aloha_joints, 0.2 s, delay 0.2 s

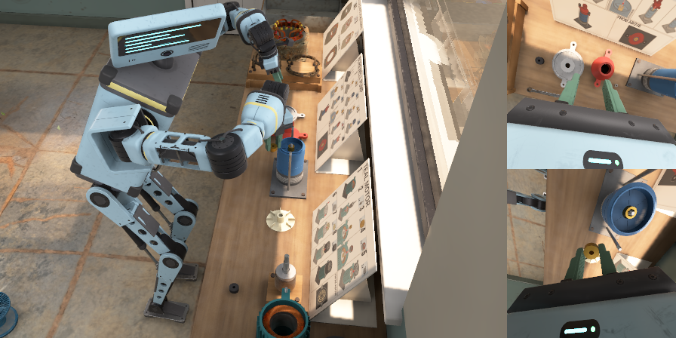R joints 129 24 -93 101 -77 89 -45, 463 -62 221, -1 1 -100, 85 53 0, 26. L joints 112 66 -71 129 -100 96 67, 449 298 232, 34 4 -94, 11 -99 -1, 43. Torso joints 419. Base. Camera 581 -1389 1360, -10 72 -68, 99 13 0
[1.954, 1.149, -1.237, 2.257, -1.743, 1.680, 1.175, 0.39, 2.248, 0.411, -1.629, 1.766, -1.342, 1.558, -0.779, 0.24, 0.419, 0.000, 0.000, 0.000]

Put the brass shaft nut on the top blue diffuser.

[1.955, 1.150, -1.236, 2.257, -1.742, 1.679, 1.176, 0.39, 2.185, 0.149, -1.608, 1.328, -1.393, 1.591, -1.359, 0.00, 0.419, 0.000, 0.000, 0.000]
